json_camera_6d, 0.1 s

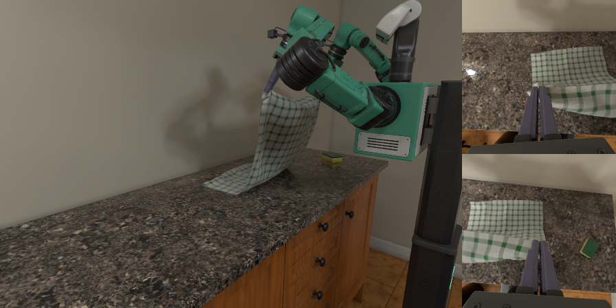R 361 -282 1222, -36 77 53, 66 -18 72, 2. L 126 -218 967, -39 78 48, 59 -19 79, 2. Camera 405, 0 -97 -24
{"right": {"position": [0.361, -0.282, 1.222], "rotation": [-0.653, -0.613, 0.444, 0.664, -0.182, 0.725], "gripper": 0.002}, "left": {"position": [0.126, -0.218, 0.967], "rotation": [-0.709, -0.592, 0.383, 0.586, -0.193, 0.787], "gripper": 0.002}}

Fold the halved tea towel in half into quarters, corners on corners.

{"right": {"position": [0.387, -0.238, 1.207], "rotation": [-0.707, -0.466, 0.532, 0.664, -0.178, 0.726], "gripper": 0.002}, "left": {"position": [0.153, -0.175, 0.952], "rotation": [-0.766, -0.446, 0.462, 0.586, -0.190, 0.788], "gripper": 0.003}}
